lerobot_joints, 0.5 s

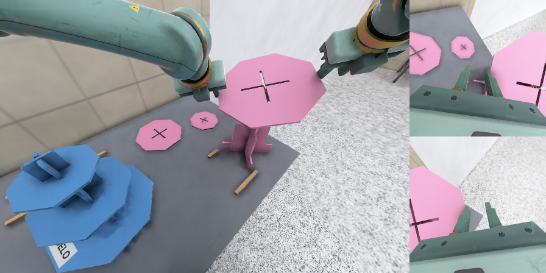R joints 108 55 -65 119 119 -140 -74, 530 -305 323, 62 -26 -74, -10 -96 25, 34. L joints 135 16 -112 106 95 -66 -63, 557 -12 248, 63 -22 -74, -7 -97 24, 34. Torso joints 269. Base. Head 0 46. Camera 176 0 465, 70 0 -72, 0 -100 0
{"right_j1.pos": 108.2, "right_j2.pos": 54.9, "right_j3.pos": -65.0, "right_j4.pos": 118.6, "right_j5.pos": 119.0, "right_j6.pos": -140.4, "right_j7.pos": -73.6, "right_grip.pos": 31, "left_j1.pos": 135.5, "left_j2.pos": 16.3, "left_j3.pos": -111.8, "left_j4.pos": 105.9, "left_j5.pos": 95.2, "left_j6.pos": -66.1, "left_j7.pos": -63.0, "left_grip.pos": 31, "t1.pos": 268.9, "forward.pos": 0.0, "left.pos": 0.0, "turn_left.pos": 0.0, "pan.pos": 0.0, "tilt.pos": 45.7}

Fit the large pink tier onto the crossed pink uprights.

{"right_j1.pos": 106.9, "right_j2.pos": 54.7, "right_j3.pos": -63.8, "right_j4.pos": 118.5, "right_j5.pos": 117.9, "right_j6.pos": -138.8, "right_j7.pos": -75.2, "right_grip.pos": 33, "left_j1.pos": 135.1, "left_j2.pos": 15.6, "left_j3.pos": -111.0, "left_j4.pos": 105.0, "left_j5.pos": 95.1, "left_j6.pos": -65.3, "left_j7.pos": -63.3, "left_grip.pos": 33, "t1.pos": 269.0, "forward.pos": 0.1, "left.pos": 0.2, "turn_left.pos": 0.0, "pan.pos": 0.0, "tilt.pos": 45.7}
